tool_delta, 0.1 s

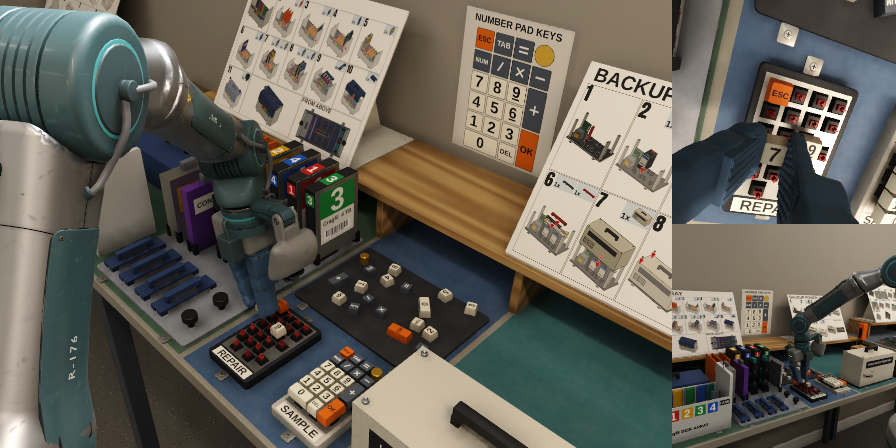R -106 638 716, 13 98 -12, 69 -18 -70, 14. Base. Camera 699, 0 57 82, 100 0 0

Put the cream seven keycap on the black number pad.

R499496505501500500494 B500500500
